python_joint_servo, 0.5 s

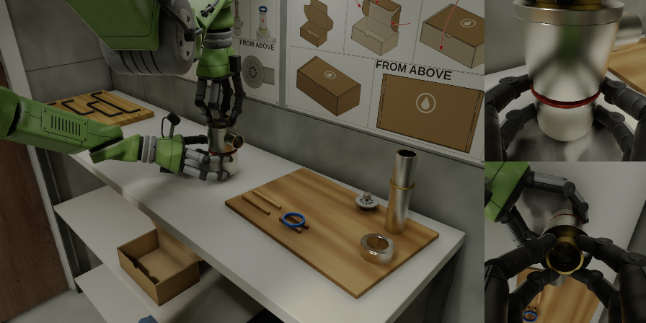R joints -17 33 3 67 133 129 159, 585 -45 133, 0 0 -100, 99 -15 0, 18, tips 21 -16 146, 18 18 146, -18 13 146, -18 -14 145. L joints -8 8 13 35 119 -49 -22, 584 -41 32, 62 -74 -26, -77 -64 -1, 56, tips 19 37 146, 18 -36 146, -18 -36 146, -18 38 146. Torso joints 841. Base. Camera -93 -475 426, 78 44 -45, 48 -88 -3
right.servo_j([-0.296, 0.578, 0.053, 1.166, 2.327, 2.256, 2.778])
right.gripper.move(0.018)
right.move_thumb(0.021, -0.016, 0.146)
right.move_index(0.018, 0.018, 0.146)
right.move_middle(-0.018, 0.013, 0.146)
right.move_ring(-0.018, -0.014, 0.145)
left.servo_j([-0.147, 0.139, 0.231, 0.612, 2.077, -0.859, -0.382])
left.gripper.move(0.056)
left.move_thumb(0.019, 0.037, 0.146)
left.move_index(0.018, -0.036, 0.146)
left.move_middle(-0.018, -0.036, 0.146)
left.move_ring(-0.018, 0.038, 0.146)
torso.move(0.841)
base.move(0.000, 0.000, 0.000)

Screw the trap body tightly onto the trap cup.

right.servo_j([-0.295, 0.568, 0.087, 1.150, 2.317, 2.273, 2.414])
right.gripper.move(0.032)
right.move_thumb(0.020, -0.026, 0.146)
right.move_index(0.018, 0.027, 0.147)
right.move_middle(-0.018, 0.025, 0.146)
right.move_ring(-0.018, -0.025, 0.146)
left.servo_j([-0.148, 0.144, 0.224, 0.610, 2.088, -0.861, -0.391])
left.gripper.move(0.042)
left.move_thumb(0.018, 0.004, 0.136)
left.move_index(0.019, 0.011, 0.126)
left.move_middle(-0.017, 0.011, 0.127)
left.move_ring(-0.017, -0.009, 0.127)
